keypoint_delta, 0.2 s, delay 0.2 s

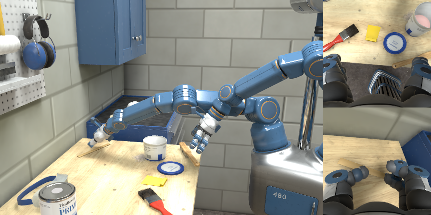R -319 551 1395, -64 61 46, 38 -27 88, 30, tips 0 -27 108, 15 26 109, -15 25 110. L 133 442 1119, -57 82 3, 5 0 100, 115, tips 0 79 111, 15 -78 113, -15 -78 113. Camera 616, 0 27 96, 100 0 0

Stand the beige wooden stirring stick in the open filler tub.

R472531521504500507502502498t500500500i500499499m500500500 L500500500499501496500500505t500501499i500500500m500500500
